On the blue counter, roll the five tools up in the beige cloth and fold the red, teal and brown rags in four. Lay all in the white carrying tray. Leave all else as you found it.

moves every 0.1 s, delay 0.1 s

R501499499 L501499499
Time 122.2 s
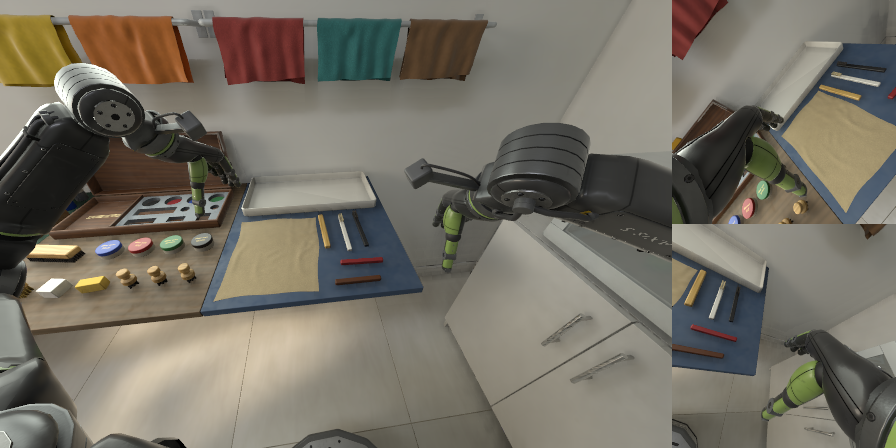C540 R550573325500600499524501597096t515488623i521606624m504606625r487607622l472604602e612543271 L437562350501600500477500403096t515512623i521394624m504394625r487393622l472396602e382559289 E514539

B501502505
B505507518
B509513534
B513519549
B515524559
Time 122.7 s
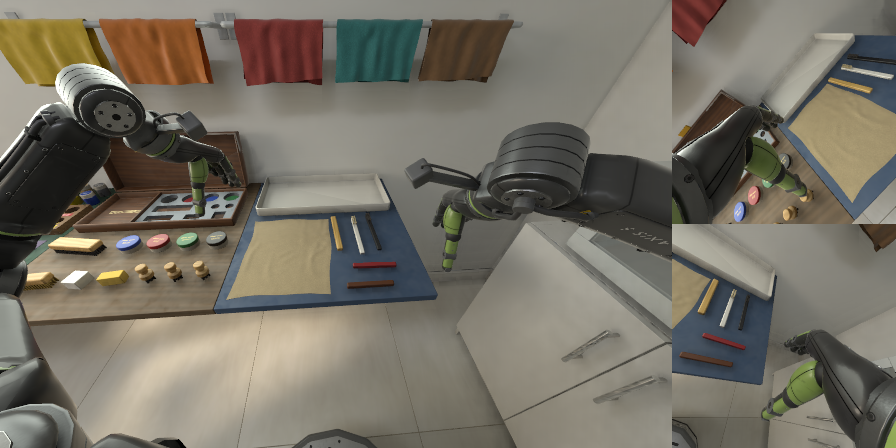C539 R550573325500600499524501597096t515488623i521606624m504606625r487607622l472604602e613543269 L437562350501600500477500403096t515512623i521394624m504394625r487393622l472396602e383559291 E514539

B517526566
B517526567
B515525562
B513521553
B510515539
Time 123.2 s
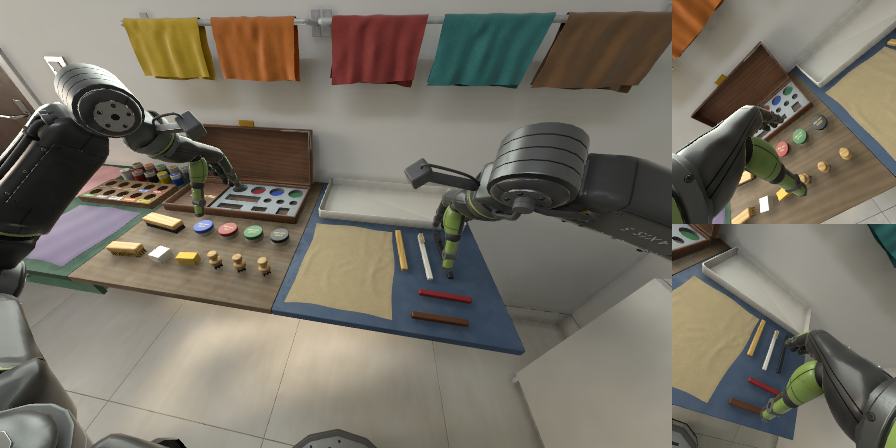C540 R550573325500600499524501597096t515488623i521606624m504606625r487607622l472604602e614543268 L437563350501600500477500403096t515512623i521394624m504394625r487393622l472396602e384559290 E514539

L503497497 B506509524
hold
hold
hold
hold
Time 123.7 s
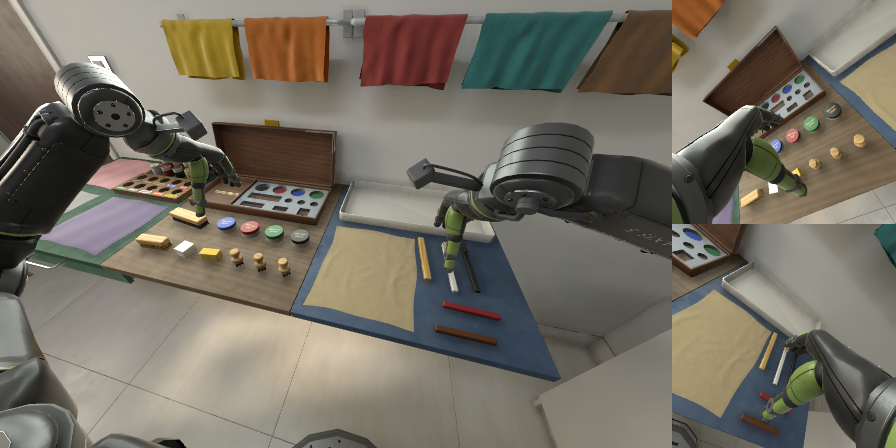C540 R550573325500600499524501597096t515488623i521606624m504606625r487607622l472604602e612543271 L437562350501600500476500403096t515512623i521394624m504394625r487393622l472396602e382559290 E514539

hold
hold
hold
hold
hold
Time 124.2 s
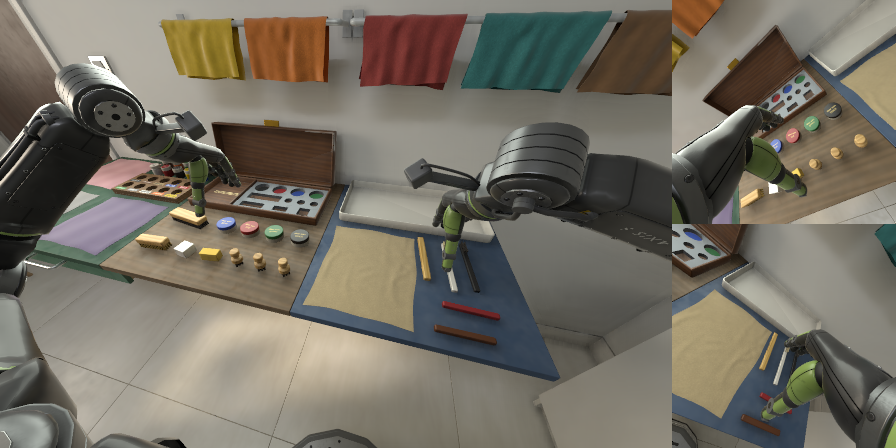C540 R550573325500600499524501597096t515488623i521606624m504606625r487607622l472604602e612543271 L437563350501600500477500403096t515512623i521394624m504394625r487393622l472396602e382559289 E514539

hold
R500498499 L500497499
R500492499e500493500 L500492499e500493500
R501483499e500485500 L501483499e501485501
R501476499e500479500 L501476499e501479502
R501476499e499479500 L501475498e502480502
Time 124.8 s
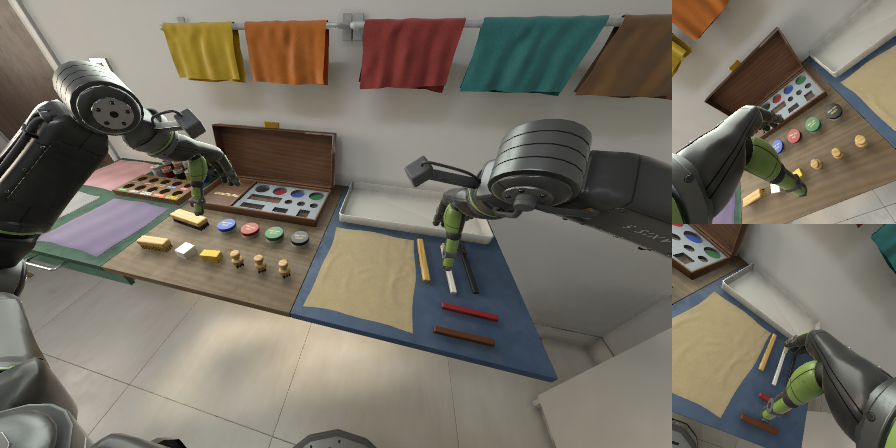C540 R550572325500600499524501597096t515488623i521606624m504606625r487607622l472604602e612542271 L437562350501600500477500403096t515512623i521394624m504394625r487393622l472396602e382559290 E514539

R501480499e500482500 L501479498e501483502
R501483498e500483500 L501483499e500484500
R501485498e501484500 L501484499e499482498
R501490499e501488500 L501489498e498485496
hold
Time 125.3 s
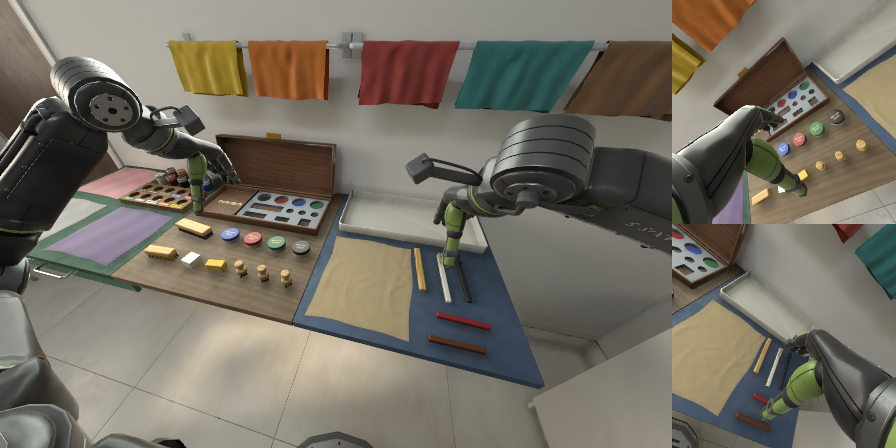C540 R550572325500600499524501597096t515488623i521606624m504606625r487607622l472604602e612542271 L437561350501600500477500403096t515512623i521394624m504394625r487393622l472396602e382559290 E514539

hold
L500499499
hold
L501498499
E491506
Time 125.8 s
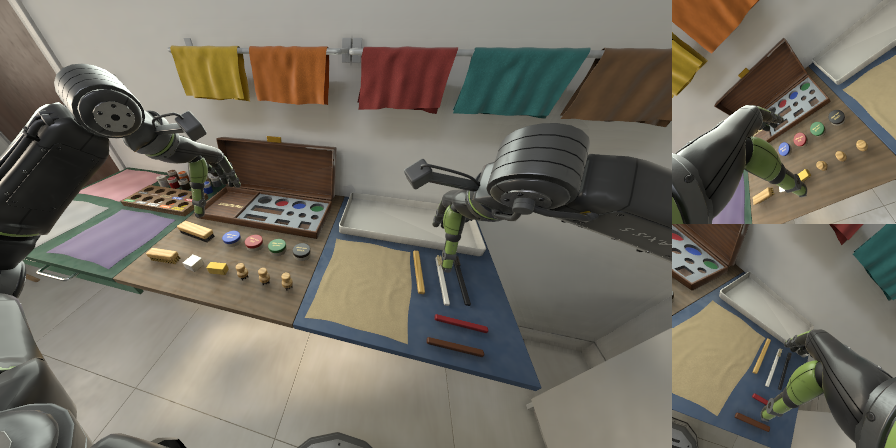C540 R550573325500600499524501597096t515488623i521606624m504606625r487607622l472604602e612543271 L437563350501600500477500403096t515512623i521394624m504394625r487393622l472396602e382559289 E514539

E470521
E449535
E444539
E460528
hold
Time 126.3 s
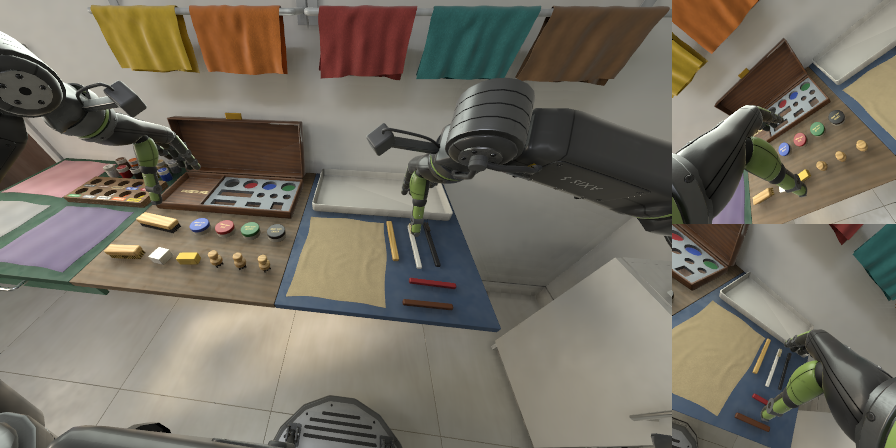C546 R533571333500600499508501600096t515488623i521606624m504606625r487607622l472604602e603540291 L417560339501600500493500400096t515512623i521394624m504394625r487393622l472396602e373556270 E504546

hold
hold
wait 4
Rr500499500
Ri501500500m501500500r500480501l501492504
Ri502500500m502500500r501448487l503463506
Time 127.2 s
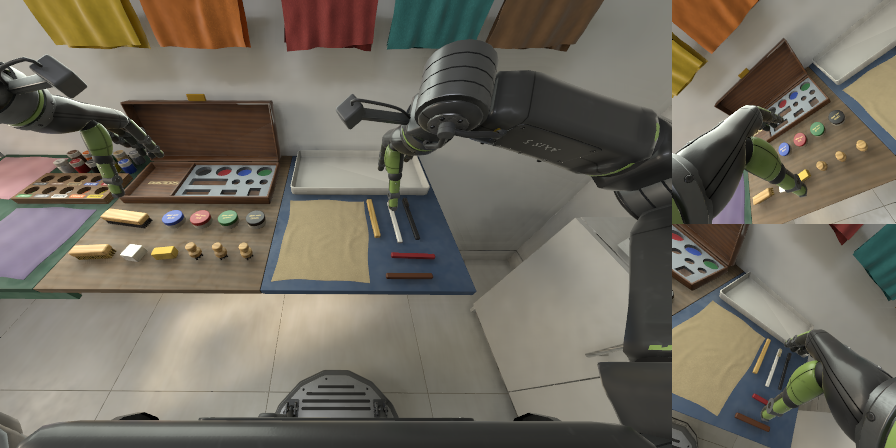C549 R525569336500600499501501600096t515488623i521606624m504606625r487606622l472604602e598539299 L410559334501600500500500400096t515512623i521394624m504394625r487393622l472396602e370555261 E500549

Ri502500500r502438457l507439486
Rr502460447l506448460
Rl504475456
Rr501499488l500497475
Rr500500498l500500492
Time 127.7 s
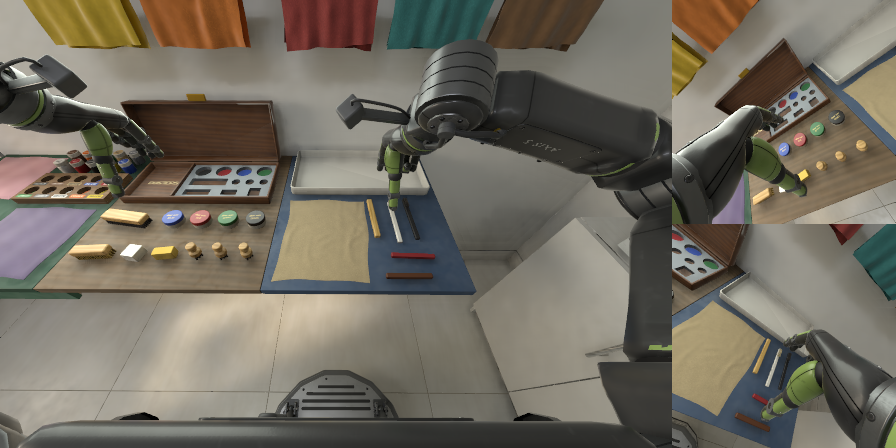C549 R525569336500600499501501600096t515488623i523606624m506606625r490540571l479538571e598539299 L410559334501600500500500400096t515512623i521394624m504394625r487393622l472396602e370555261 E500549

Rt500505501i500493501m500494500r500500497l500501495
R503504497t500512501i500485501m500488500
R505509495t500513501i501486501m500488500
R507512495t500513500i501489500m500488500
R508514494t500512500i500489500m500488500
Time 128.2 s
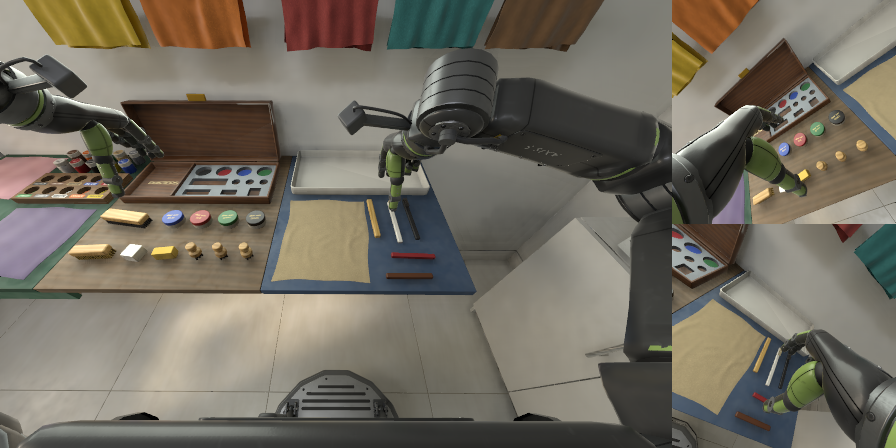C549 R526572335501600499501501600080t515499624i523592626m506596625r490540566l478539560e600540298 L410559334501600500500500400096t515512623i521394624m504394625r487393622l472396602e370555261 E500549

R509516493t500513500i500489500m500488500
R509518493t500513500i500489500m500488500
R510520493t500511500i500489500m501488500
R510521492t500509500i500494500m501490500
R511522491t500502500i500496500m500495500
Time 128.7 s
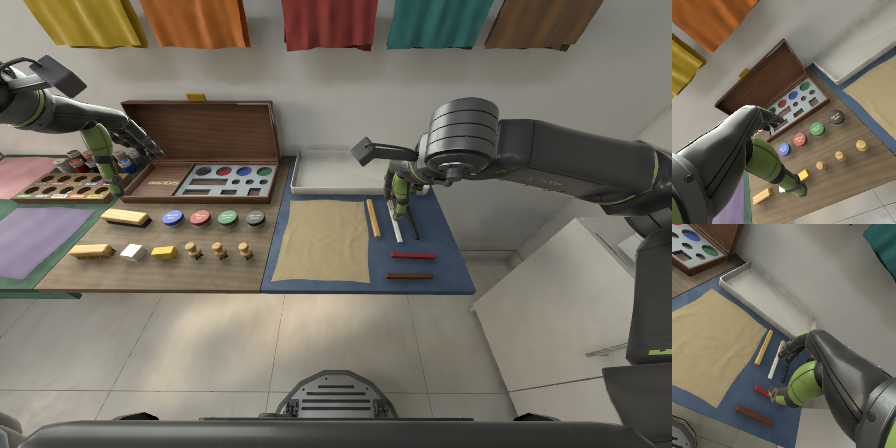C549 R530581332500600499501501600043t515518624i524575626m506577625r490540566l478540560e605546295 L410559334501600500500500400096t515512623i521394624m504394625r487393622l472396602e370555261 E500549

R511522491t500503500m500497500
R511523491i500497499m500498499
R511524491t500510498i499494498m500494498r500500498l501500498
R511524490t500501500i499500500m499500500r501500500l501500500
R511523491i500502501m500502501r500500501
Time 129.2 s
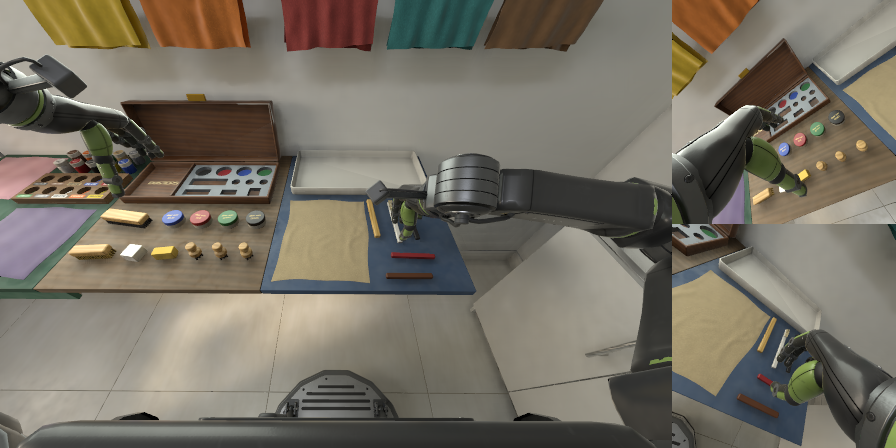C549 R536594328500600499501501600029t515525624i524568625m506569624r490540566l478540559e611553290 L409559334501600500500500400096t515512623i521394624m504394625r487393622l472396602e370555261 E500549

R511523491501499501500m500503501r500500501
R511522491
R511521492
R510520492
R509519493
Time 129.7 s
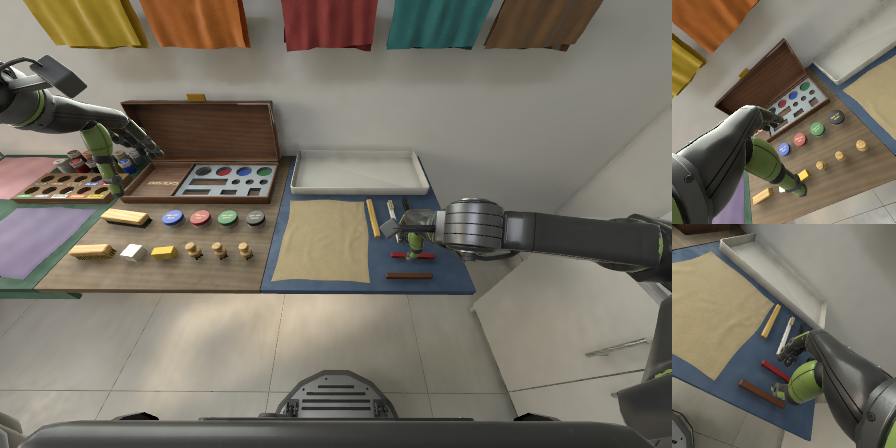C549 R541607323500600500499500600032t515523624i524570626m506570625r490540566l479539560e617559282 L409559334501600500500500400096t515512623i521394624m504394625r487393622l472396602e370555261 E500549

R508517493
R507515493
R506513494
R506511496
R505508496
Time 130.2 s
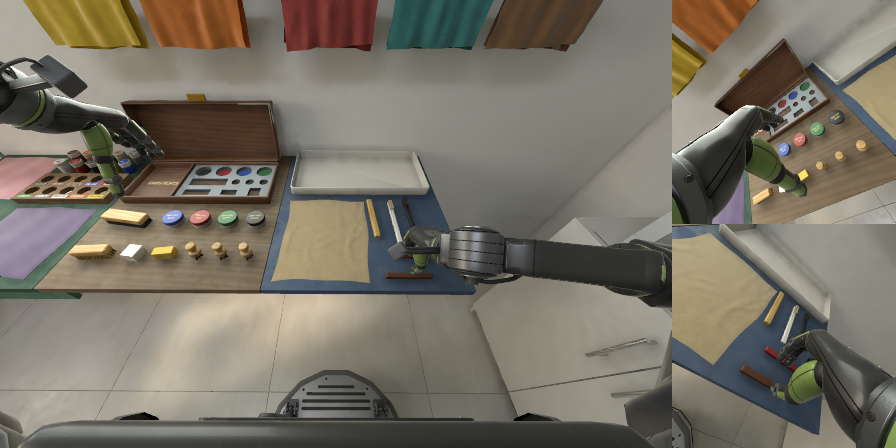C549 R545616320500600500500500600032t515523624i524570626m506570625r490540566l479539560e620563277 L409559334501600500500500400096t515512623i521394624m504394625r487393622l472396602e370555262 E500549

R503504497
hold
hold
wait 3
R501498499
hold
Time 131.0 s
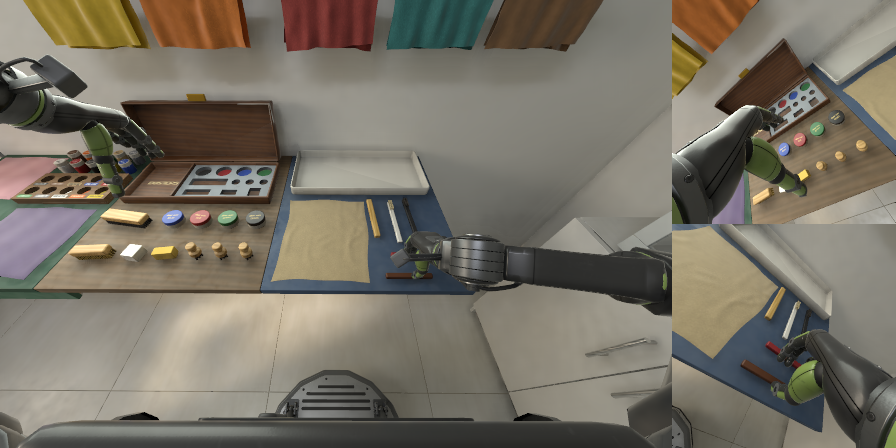C549 R546619319500600500500500600032t515523624i524570626m506570625r490540566l479539560e621564275 L409559334501600500500500400096t515512623i521394624m504394625r487393622l472396602e370555262 E500549

hold
hold
R500503499
R500508499
R500512499
R500513500
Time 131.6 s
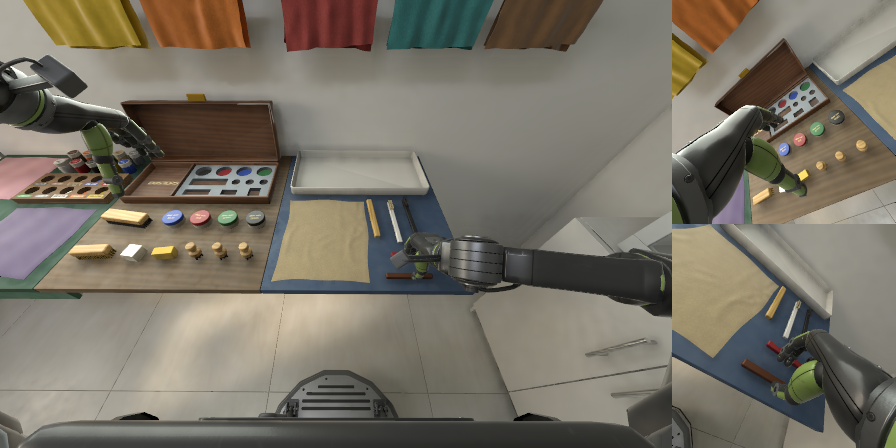C549 R547620319500600500500500600032t515523624i524570626m506570625r490540566l479539560e621565275 L409559334501600500500500400096t515512623i521394624m504394625r487393622l472396602e370555262 E500549

R500513500
R500513500
R501512499
R501508499
R500504499
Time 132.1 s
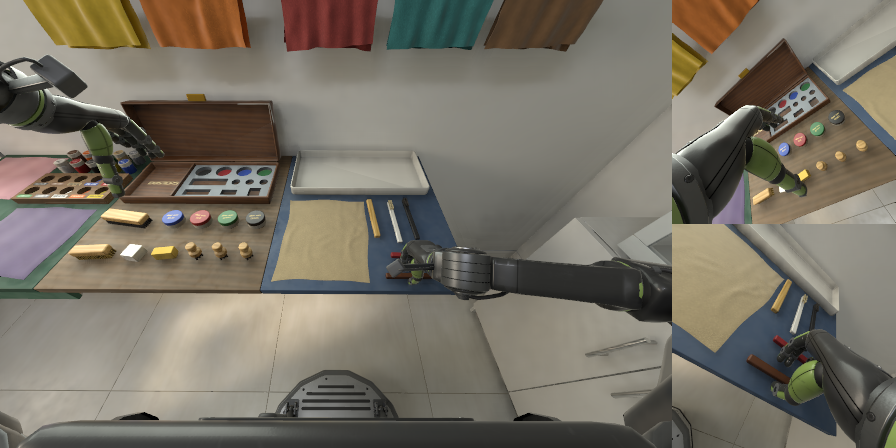C549 R546628319500600500500500600032t515523624i524570626m506570625r490540566l479539560e620568275 L409559334501600500500500400096t515512623i521394624m504394625r487393622l472396602e370555262 E500549

R500501499
hold
hold
Rt501506500i500494500m500495500
hold
Ri500494500m500495500
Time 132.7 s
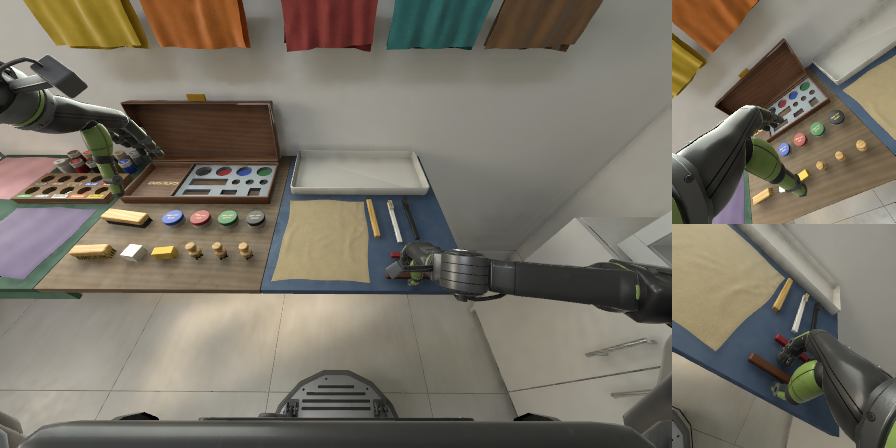C549 R546629320500600500499500600028t515525625i524567626m506568625r490540566l479539560e620569275 L409559334501600500500500400096t515512623i521394624m504394625r487393622l472396602e370555262 E500549

Rt500505500i500494500m500495500
Rt500505500i500494500m500495500
Rt500505500i500494500m500495500
Rt500506500i500494500m500495500
Rt500507500i500494500m500495500
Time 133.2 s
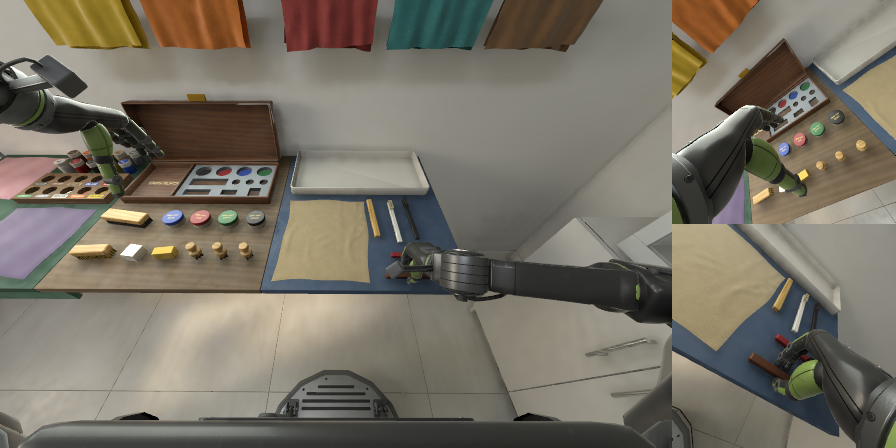C549 R546629320500600500499500600014t515530625i524558626m506560625r490540566l479539560e620569275 L409559334501600500500500400096t515512623i521394624m504394625r487393622l472396602e370555262 E500549

Rt500503499i500498499m500495500
Rm500495500
Rt500508498i499495499m500499499
Rt501514497i499493499m500498498r500500498l500500499
Rt501518496i499492498m500497498r500500497l500500497
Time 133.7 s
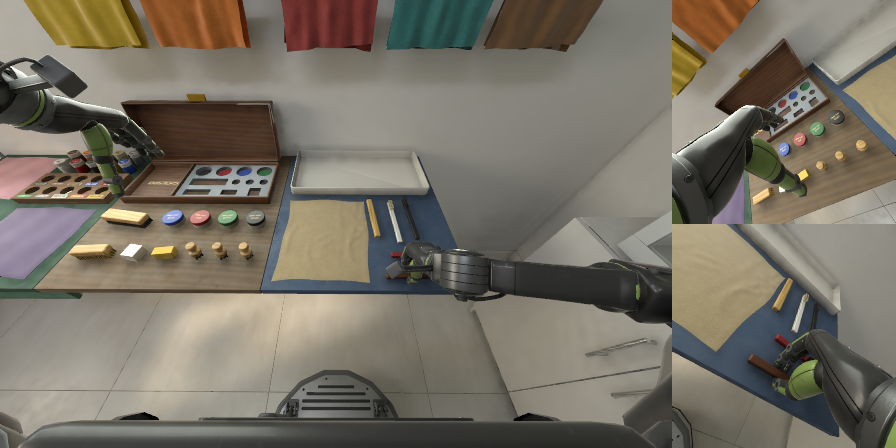C549 R546629320500600500499500600011t515530625i524555626m506556626r490540566l479539560e620569275 L409559334501600500500500400096t515512623i521394624m504394625r487393622l472396602e370555262 E500549

Ri498492497m499495497r500500497
Rr500500497l501500497
Rr500500497
Rt502516495i498491497r500500497l501501498
Rr500500497l500500498
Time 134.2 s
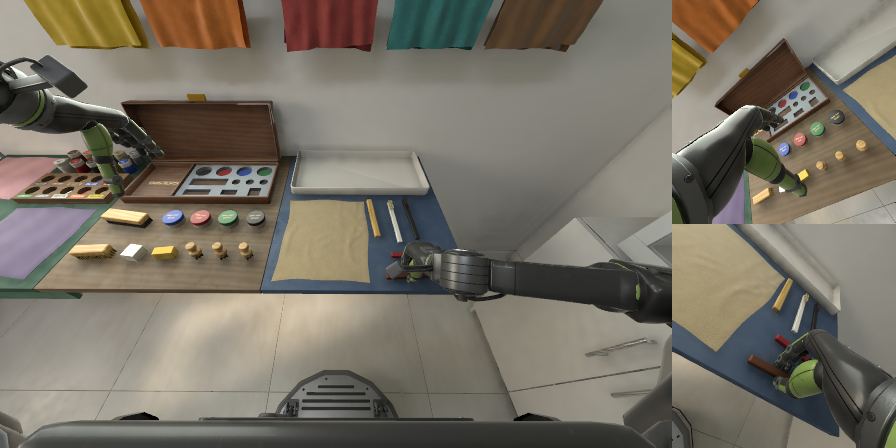C549 R546629320500600500500500600009t514532625i524555626m506557625r490540561l479540555e620569275 L409559334501600500500500400096t515512623i521394624m504394625r487393622l472396602e370555262 E500549

hold
R501500499r500501497l500500498
R501497499
R501495499
R501492500r499501499l500501499
R500491499
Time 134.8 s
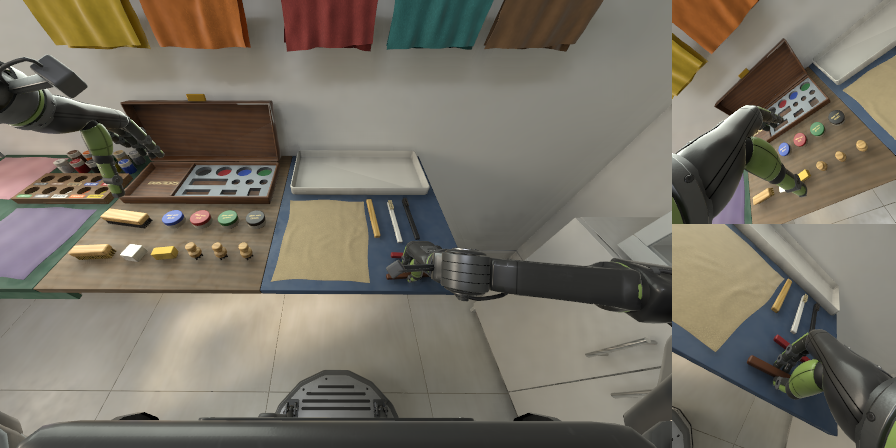C549 R546627319500600500500500600009t514532625i524556627m506557625r491541557l479540553e620568275 L409559334501600500500500400096t515512623i521394624m504394625r487393622l472396602e370555262 E500549

R500490499
R498490500r500501499l500501499e497494505
R494489502
R488488505
R481487509
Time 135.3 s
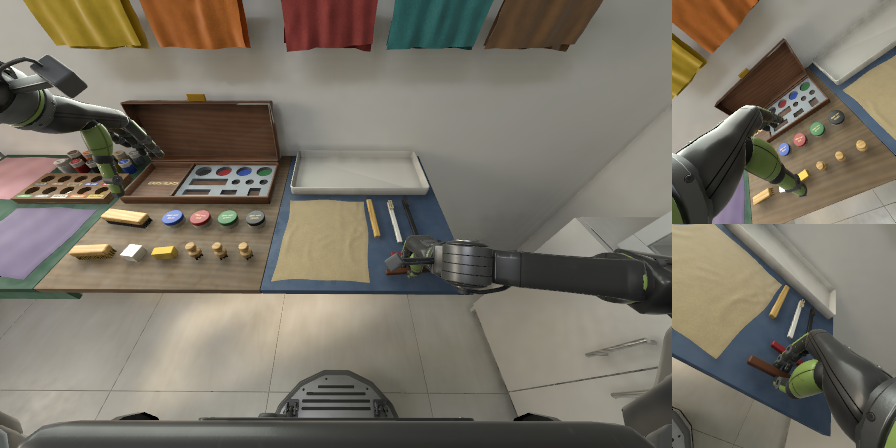C549 R544622320500600500500500600009t514532625i524556627m506557625r490542556l478542551e620566277 L409559334501600500500500400096t515512623i521394624m504394625r487393622l472396602e370555262 E500549

R477487511
R473487513
R472490513
R471492512
R472495511
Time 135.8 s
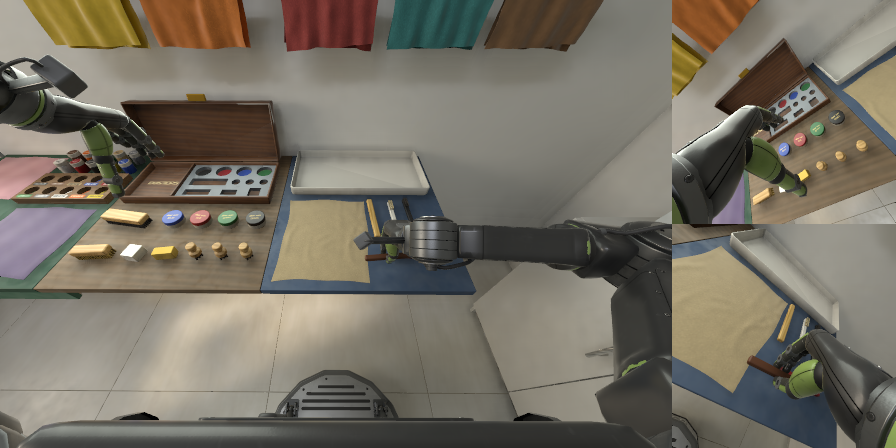C549 R531617327500600500500500600009t514532625i524556627m506557625r490542556l478542551e609566290 L409559334501600500500500400096t515512623i521394624m504394625r487393622l472396602e370555261 E500549

R472498510
R472500510
R470502511
R469503511
R467504511
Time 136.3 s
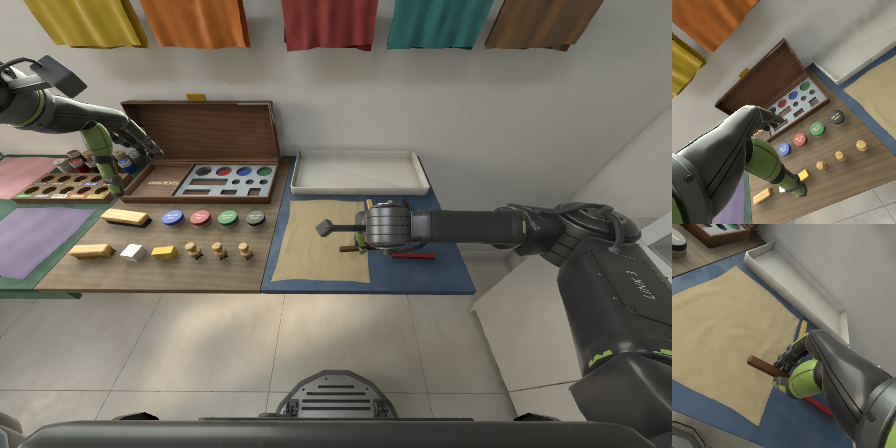C549 R514617334500600500500500600009t514532625i524556627m506557625r490542556l478542551e593567302 L409559334501600500500500400096t515512623i521394624m504394625r487393622l472396602e370555261 E500549

R468504510
R469504509
R471504509
R474503508
R479502507
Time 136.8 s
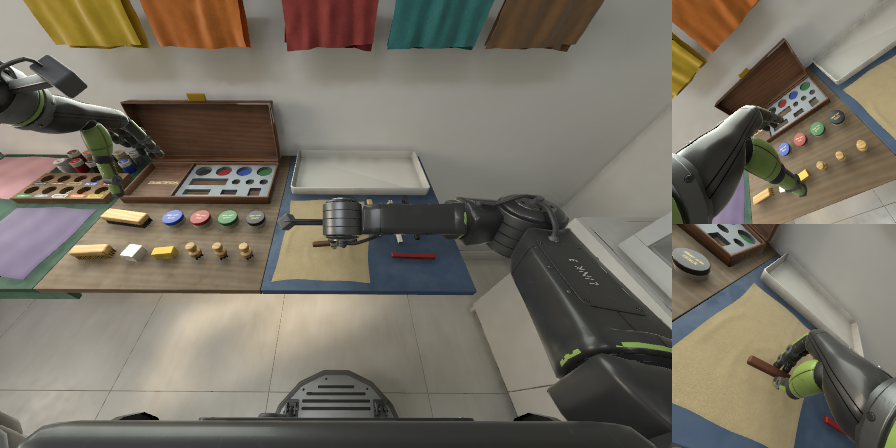C549 R497620339500600500500500600009t514532625i524556627m506557625r490542556l478542551e575569309 L410559334501600500500500400096t515512623i521394624m504394625r487393622l472396602e371555261 E500549

R483502505
R489501503
hold
hold
hold
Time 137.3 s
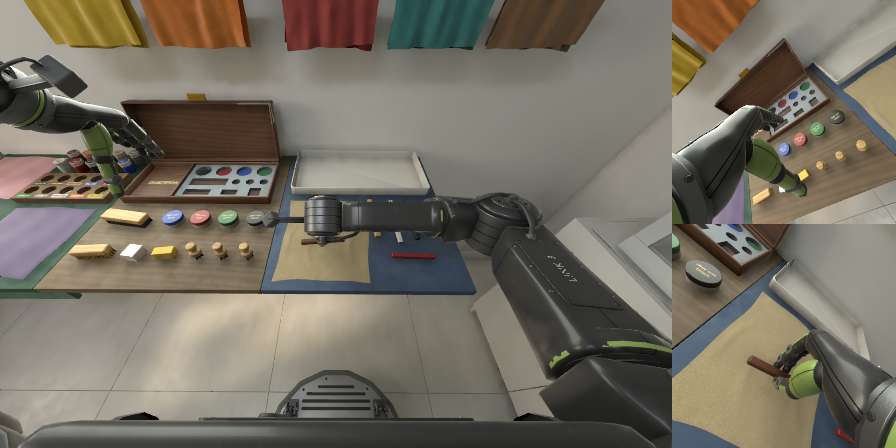C549 R490621342500600500500500600009t514532625i524556627m506557625r490542556l478542551e567570310 L410559334501600500500500400096t515512623i521394624m504394625r487393622l472396602e371555261 E500549

Rt503515496i498490496r500501500
R501500499
R501503499500501500500
R502507499500502500500
R502510499500503500500
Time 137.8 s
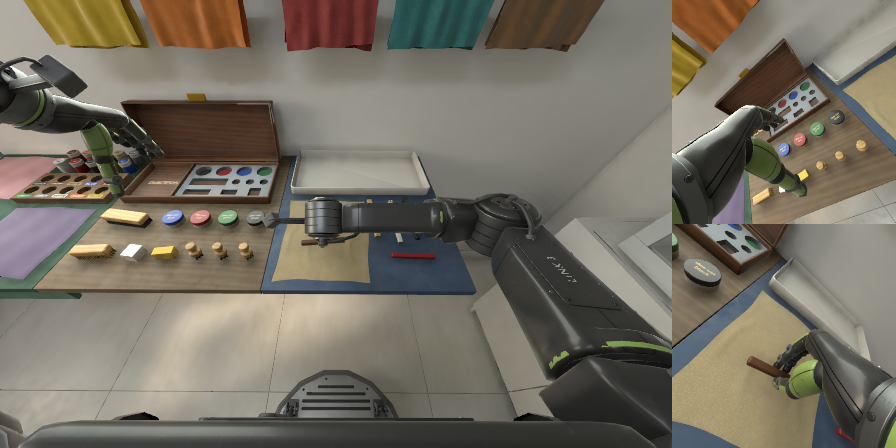C549 R491622342500600500501500600009t514532625i524555626m506557625r490543556l478542551e567570310 L410559334501600500500500400096t515512623i521394624m504394625r487393622l472396602e371555261 E500549

R501512499500503500500
R501510499501503500500
R501506500t503512497i498493498m500496499
R501503499500501500500t501504499i499498499m500499499
Rt500499500i500501500m500501500
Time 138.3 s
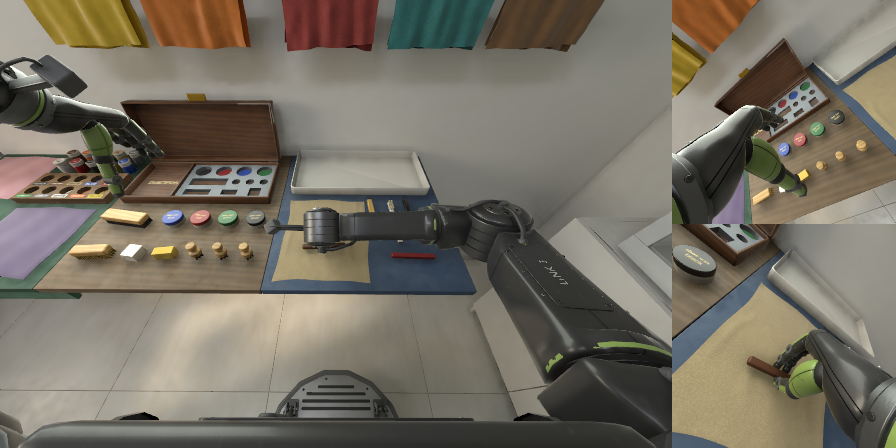C549 R491627342500600501505499600010t514532625i524555626m506557625r490543556l478542551e566573310 L410559334501600500500500400096t515512623i521394624m504394625r487393622l472396602e371555261 E500549

Rt500497500i500503500m500503500
Rt500495500i500505500m500505500
Rt501494499i500511499m500508500r500499502l501498502
Rt501498499i500508499m500505500r500498506l500499502
Rt501501499r500499504l501498505
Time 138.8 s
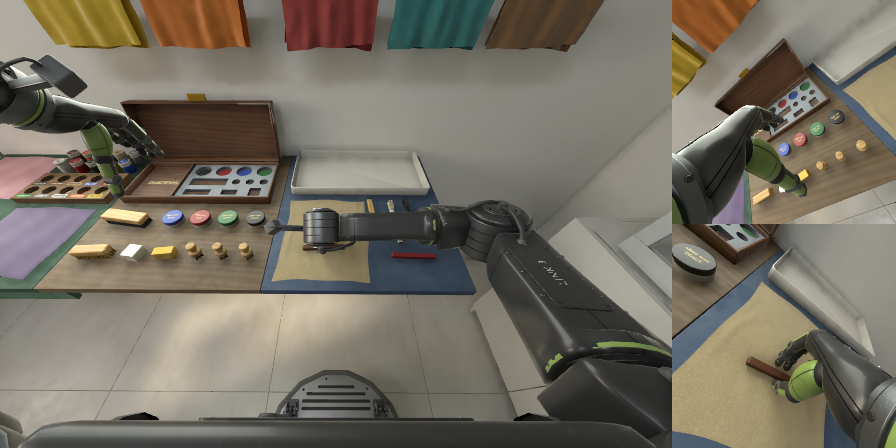C549 R491627342500600500505500600024t515525625i524564626m506564625r490542557l478541552e566574309 L410559334501600500500500400096t515512623i521394624m504394625r487393622l472396602e371555261 E500549

Ri499500500r500499503l500500504
Rt500502500r500500502l500499502
Ri500499500l500500502
Rr500500502
Rr500500502
R501498500t500498500i500502500m500502500r500500502l500500502
R502494500r500500502
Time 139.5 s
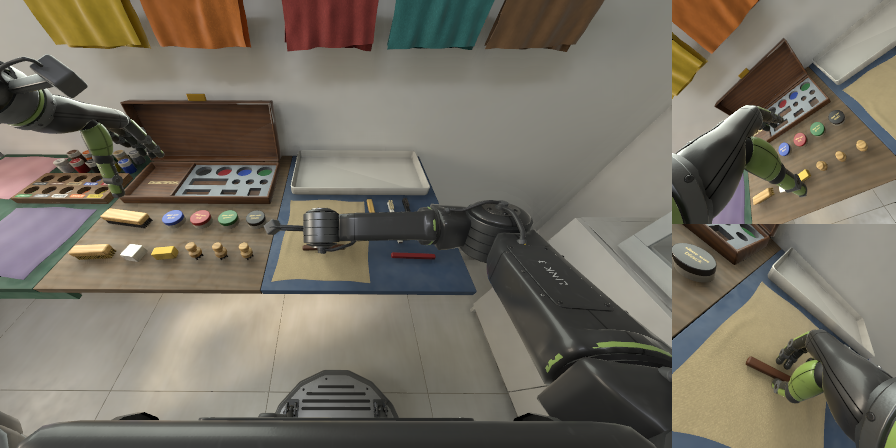C549 R491627342500600500505500600022t515528624i524565625m506565625r490541564l478540558e566574309 L410559334501600500500500400096t515512623i521394624m504394625r487393622l472396602e371555261 E500549

R502489499t500499500
R502486499l501499501
R503485499t500498500i500502500m500502500
R508486498
R515488498
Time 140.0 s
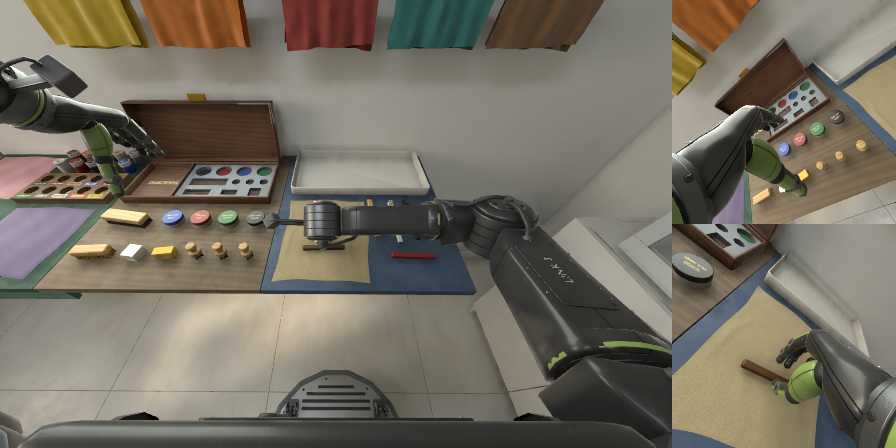C549 R492622342500600500505500600027t515526624i524568625m506568625r490541565l479539560e567571310 L410559334501600500500500400096t515512623i521394624m504394625r487393622l472396602e371555261 E500549

R526490497500499500500
R535491496
R541491495e540498488
R543492495500499500500e541496485
R543495495e542496482
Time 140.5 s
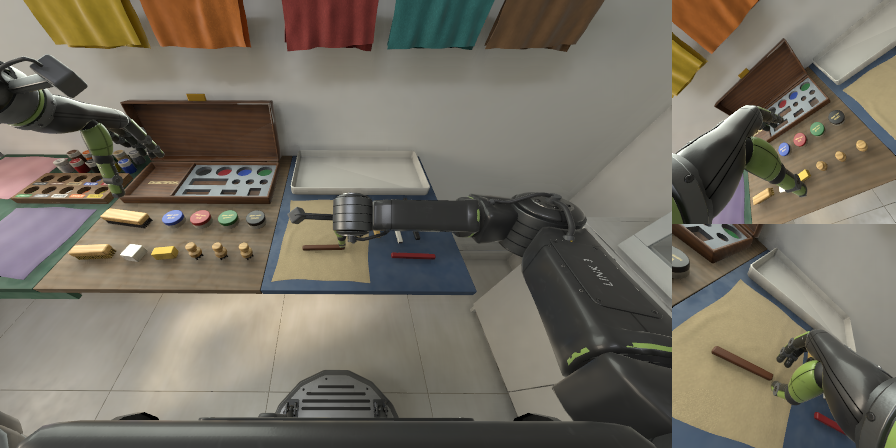C549 R506617340500600500504500600030t515524624i524569625m506569625r490541565l479539560e582568307 L410559334501600500500500400096t515512623i521394624m504394625r487393622l472396602e371555261 E500549

R541497495e537495481
R541499495
R541501495
R541505495
R543506495
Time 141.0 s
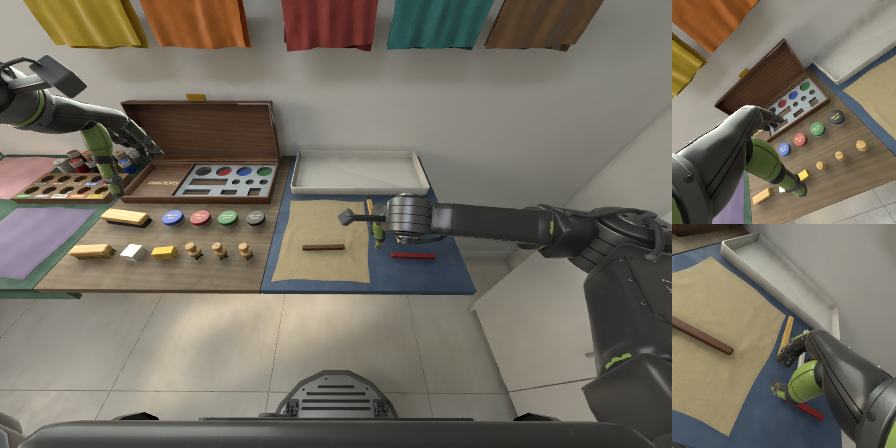C549 R529616338500600500504500600030t515524624i524569625m506569625r490541565l479539560e603565295 L410559334501600500500500400096t515512623i521394624m504394625r487393622l472396602e370555261 E500549

R541507495
R537507495
R531506496
R523504497
R513501498
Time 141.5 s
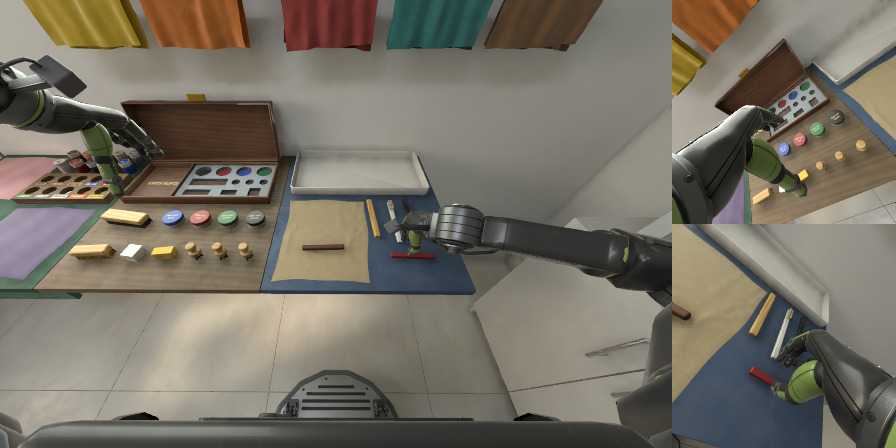C549 R549620336500600500504500600030t515524624i524569625m506569625r490541565l479539560e618564280 L409559334501600500500500400096t515512623i521394624m504394625r487393622l472396602e370555261 E500549

hold
R500499499
hold
R500500499
R500504499
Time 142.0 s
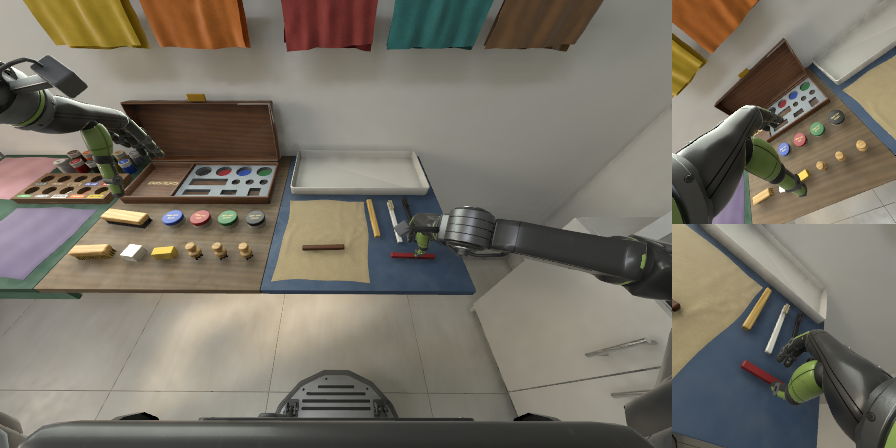C549 R552621335500600500504500600030t515524624i524569625m506569625r490541565l479539560e620564277 L409559334501600500500500400096t515512623i521394624m504394625r487393622l472396602e370555261 E500549

R500508499
R500511499
R500513499
R501511498
R501508498
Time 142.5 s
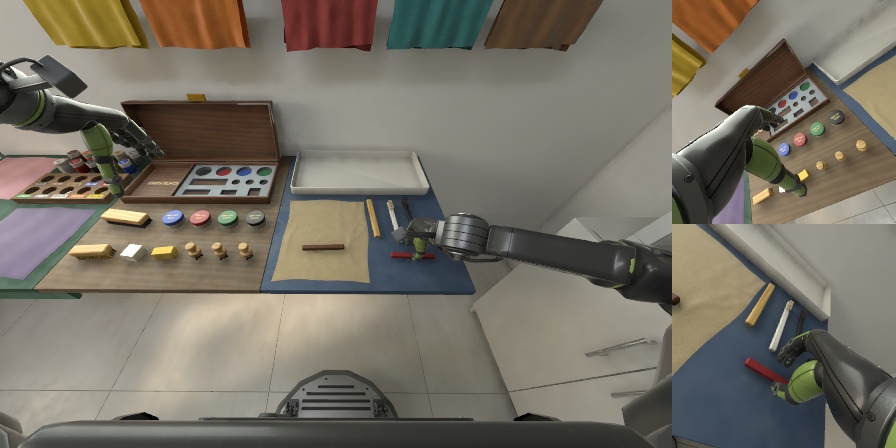C549 R552626335500600500504500600030t515524624i524569625m506569625r490541565l479539560e619566277 L409559334501600500500500400096t515512623i521394624m504394625r487393622l472396602e370555261 E500549

R501504499
hold
hold
Rt500506500i500495500m500495500
hold
Ri500495500m500495500
